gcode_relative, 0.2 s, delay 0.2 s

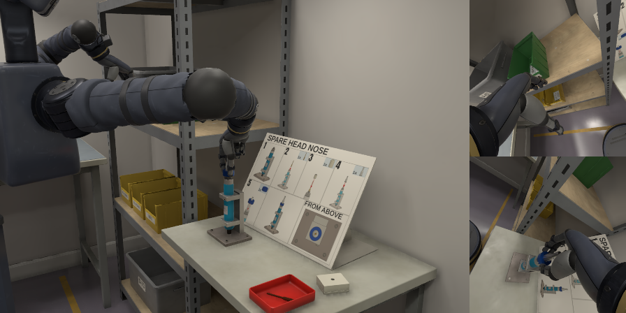R 470 -274 203, 0 0 -100, 51 86 0, 25, tips 15 26 124, 24 66 125, 6 66 125, -10 43 56, -22 42 51. L 385 125 388, 0 0 -100, -100 0 0, 96, tips 15 12 123, 21 -106 124, 4 -106 125, -13 -107 122, -28 -104 102. Base. Camera -326 -1102 532, 68 69 -25, 71 -71 -1

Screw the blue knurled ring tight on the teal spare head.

T1 G91 G1 X0.0 Y0.0 Z0.0 A-0.1 B-0.4 C-15.8 S10.2
